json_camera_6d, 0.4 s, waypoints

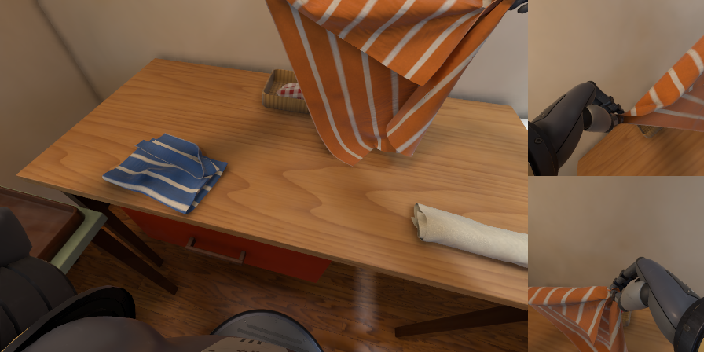R 366 -273 331, -68 2 73, 32 -89 32, 0, tips 13 43 122, 19 55 125, 4 58 126, -13 50 122, -27 51 109. L -2 -348 389, 16 35 92, -46 85 -24, 0, tips 15 -41 125, 22 -52 126, 3 -50 126, -13 -47 122, -28 -49 109. Base. Head 15 52. Camera 1297, 0 -62 -79
{"right": {"position": [0.366, -0.273, 0.331], "rotation": [-0.655, -0.457, -0.602, 0.325, -0.889, 0.322], "gripper": 0.000, "thumb": [0.013, 0.043, 0.122], "index": [0.019, 0.055, 0.125], "middle": [0.004, 0.058, 0.126], "ring": [-0.013, 0.050, 0.122], "little": [-0.027, 0.051, 0.109]}, "left": {"position": [-0.002, -0.348, 0.389], "rotation": [0.870, 0.389, -0.301, -0.464, 0.853, -0.237], "gripper": 0.000, "thumb": [0.015, -0.041, 0.125], "index": [0.022, -0.052, 0.126], "middle": [0.003, -0.050, 0.126], "ring": [-0.013, -0.047, 0.122], "little": [-0.028, -0.049, 0.109]}, "base": [0.000, 0.000, 0.000], "head": [0.261, 0.907]}

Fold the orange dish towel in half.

{"right": {"position": [0.366, -0.301, 0.296], "rotation": [-0.656, -0.456, -0.602, 0.325, -0.890, 0.321], "gripper": 0.000, "thumb": [0.019, 0.064, 0.112], "index": [0.019, 0.040, 0.119], "middle": [0.004, 0.048, 0.122], "ring": [-0.013, 0.050, 0.122], "little": [-0.027, 0.051, 0.109]}, "left": {"position": [-0.002, -0.375, 0.353], "rotation": [0.870, 0.390, -0.300, -0.465, 0.853, -0.238], "gripper": 0.000, "thumb": [0.018, -0.071, 0.110], "index": [0.019, -0.032, 0.117], "middle": [0.004, -0.041, 0.121], "ring": [-0.013, -0.047, 0.122], "little": [-0.028, -0.049, 0.109]}, "base": [0.000, 0.000, 0.000], "head": [0.260, 0.908]}
